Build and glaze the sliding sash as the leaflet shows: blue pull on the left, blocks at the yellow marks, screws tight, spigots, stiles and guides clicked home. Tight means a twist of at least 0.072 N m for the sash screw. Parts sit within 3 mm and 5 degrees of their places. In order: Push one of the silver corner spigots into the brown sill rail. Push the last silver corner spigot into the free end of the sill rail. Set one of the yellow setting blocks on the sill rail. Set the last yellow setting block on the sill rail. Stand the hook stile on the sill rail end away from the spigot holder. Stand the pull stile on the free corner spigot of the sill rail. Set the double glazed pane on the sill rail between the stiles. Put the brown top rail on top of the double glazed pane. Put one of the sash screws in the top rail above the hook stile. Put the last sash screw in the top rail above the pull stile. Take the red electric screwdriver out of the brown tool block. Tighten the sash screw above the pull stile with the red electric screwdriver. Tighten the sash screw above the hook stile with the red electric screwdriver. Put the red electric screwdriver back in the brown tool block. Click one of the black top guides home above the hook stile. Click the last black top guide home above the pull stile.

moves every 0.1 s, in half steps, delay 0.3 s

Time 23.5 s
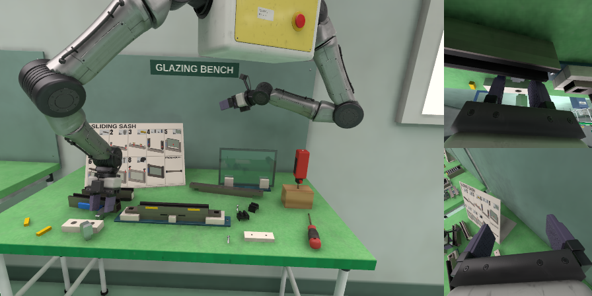C516 R508523517424534555559500581094e621521469 L403608424496594466599500486042e407506383

hold
L500500500500500500460
L500500500500500500460
L500500500500500500460
hold
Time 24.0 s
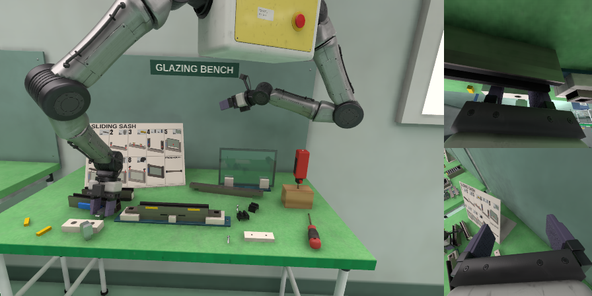C516 R508523517424534555559500581094e621521469 L403611424494594466599501486042e408508384

L500500500500500500466
hold
hold
hold
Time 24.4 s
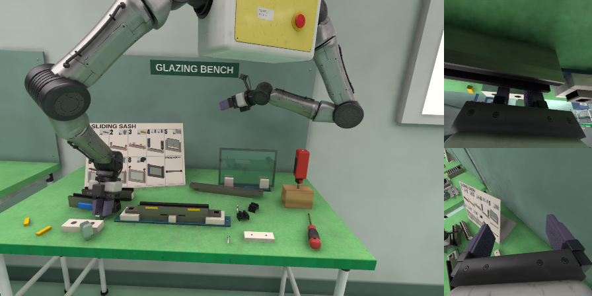C516 R508523517424534555559500581094e621521469 L403611424494594466599501486024e408508384

L500498500
L500492500
L500484500e499494490
L500468500
L500454500
L499446499
